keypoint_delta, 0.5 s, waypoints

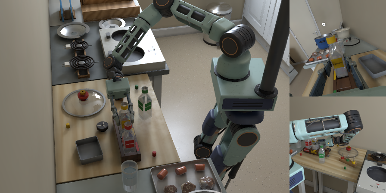R -84 993 1064, 21 25 -94, -97 -1 -22, 43. Base. Camera 1972, 0 64 77, 100 0 0

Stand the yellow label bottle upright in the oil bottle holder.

R503513501485499496503499502 B500500500
